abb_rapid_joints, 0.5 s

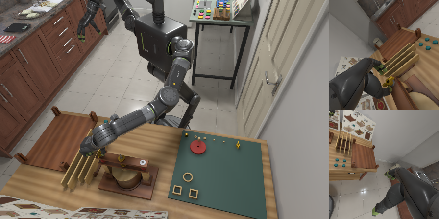R joints 40 114 -3 138 107 -72 44, 273 -318 436, 0 0 -100, 100 0 0, 96, tips 15 -12 123, 21 106 124, 4 106 125, -13 107 122, -28 104 102. L joints 79 33 -59 40 96 -78 -58, 634 291 252, 0 0 -100, -51 86 0, 44, tips 15 -17 125, 24 -76 125, 6 -76 126, -10 -40 66, -21 -39 59. Torso joints 372. Base. Camera 696 861 1042, -42 -52 -74, -74 67 -4
T_ROB_R: MoveAbsJ [40.4,114.3,-3.2,138.5,106.9,-72.3,44.4], vmax, fine, tool0;
T_ROB_R: g_MoveTo 96.0;
T_ROB_R: Set_thumb [14.9,-12.0,123.1];
T_ROB_R: Set_index [21.1,105.6,124.2];
T_ROB_R: Set_middle [3.9,106.3,125.3];
T_ROB_R: Set_ring [-12.5,106.7,121.6];
T_ROB_R: Set_little [-28.2,104.4,102.2];
T_ROB_L: MoveAbsJ [79.4,32.7,-58.7,39.7,95.6,-78.2,-57.9], vmax, fine, tool0;
T_ROB_L: g_MoveTo 44.0;
T_ROB_L: Set_thumb [15.0,-17.3,124.5];
T_ROB_L: Set_index [24.2,-76.2,125.5];
T_ROB_L: Set_middle [6.4,-76.4,125.8];
T_ROB_L: Set_ring [-9.6,-39.9,65.8];
T_ROB_L: Set_little [-21.1,-38.9,59.2];
Set_torso [372.5];
Set_base [0.0,0.0,0.0];

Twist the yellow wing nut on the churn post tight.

T_ROB_L: MoveAbsJ [80.4,30.6,-59.0,36.0,94.0,-76.0,-55.4], vmax, fine, tool0;
T_ROB_L: Set_thumb [15.1,-17.4,124.5];
T_ROB_L: Set_index [24.1,-76.3,125.5];
T_ROB_L: Set_middle [6.2,-75.8,126.0];
T_ROB_L: Set_ring [-9.7,-39.8,65.8];
T_ROB_L: Set_little [-20.7,-39.0,58.6];
Set_base [-0.1,0.1,0.0];
